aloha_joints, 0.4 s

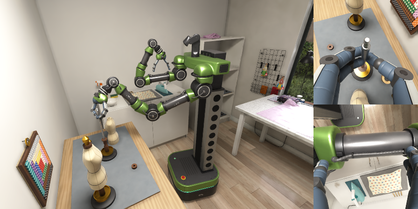R joints 2 79 131 1 110 -1, 252 -230 1283, 0 0 -100, 100 0 0, 126, tips 0 -75 146, 12 74 147, -12 74 147. L joints -8 60 81 -29 -90 145, 769 278 1152, 14 69 -71, 98 -21 0, 0, tips 0 8 144, 12 -7 146, -12 -9 146. Torso joints 485. Base. Camera 575 1137 1599, -17 -89 -43, -98 21 -5
[-0.138, 1.044, 1.416, -0.511, -1.567, 2.525, 0.00, 0.000, 0.008, 0.144, 0.012, -0.007, 0.146, -0.012, -0.009, 0.146, 0.036, 1.376, 2.289, 0.025, 1.922, -0.018, 1.00, 0.000, -0.075, 0.146, 0.012, 0.074, 0.147, -0.012, 0.074, 0.147, 0.485, 0.000, 0.000, 0.000]

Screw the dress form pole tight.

[0.073, 0.904, 1.758, 0.333, -1.690, 1.964, 0.00, 0.000, -0.021, 0.124, 0.012, 0.015, 0.133, -0.012, 0.017, 0.132, 0.035, 1.375, 2.289, 0.025, 1.923, -0.018, 1.00, 0.000, -0.075, 0.146, 0.012, 0.074, 0.147, -0.012, 0.074, 0.147, 0.485, 0.000, 0.000, 0.000]
